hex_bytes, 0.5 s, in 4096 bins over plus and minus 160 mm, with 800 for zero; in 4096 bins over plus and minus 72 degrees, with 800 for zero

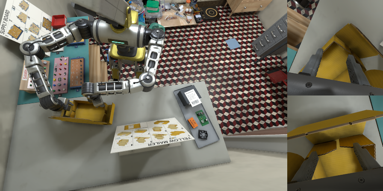R -468 854 176, 0 100 -1, 9 1 100, 75. L -250 794 225, 0 100 0, 43 0 -90, 51. Base. Camera 935, 3 95 32, 100 -3 0

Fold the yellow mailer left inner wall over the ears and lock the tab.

80080080080080080052094AA5A7558E277C4C78A7800800800
